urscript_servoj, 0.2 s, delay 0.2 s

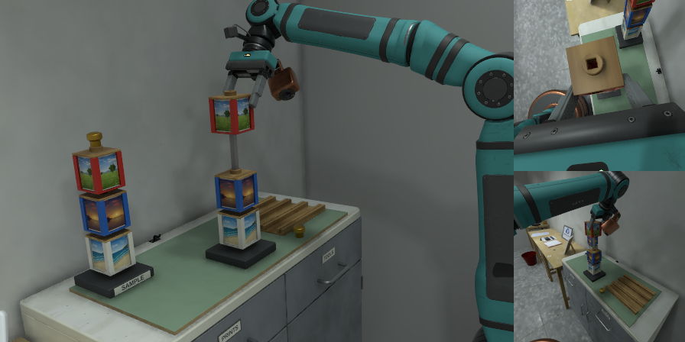R joints 21 -1 79 36 99 97, 637 -87 384, 22 53 -82, 93 -37 0, 71. Camera 311 1012 520, 25 -93 -26, -97 -24 -6
servoj([0.3729, -0.0130, 1.3743, 0.6236, 1.7328, 1.6957])
rq_move(92)

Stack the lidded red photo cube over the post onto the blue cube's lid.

servoj([0.3732, -0.0364, 1.5137, 0.6156, 1.6383, 1.6278])
rq_move(115)
